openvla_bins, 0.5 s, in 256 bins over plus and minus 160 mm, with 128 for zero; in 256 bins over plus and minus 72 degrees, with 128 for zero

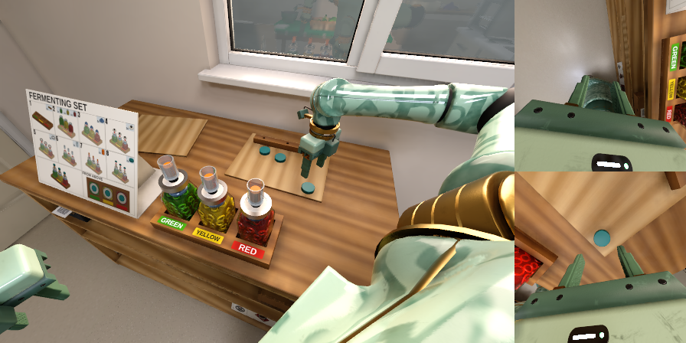R 162 -10 591, 0 72 70, 77 -45 46, 60. L -321 198 298, -12 61 78, 71 -50 50, 40. Base. Head -40 45. Camera 519, 0 -71 -71

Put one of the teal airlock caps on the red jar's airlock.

129 151 152 128 128 128 140 128 128 128 128 128 128 93 128 128 128 128 128
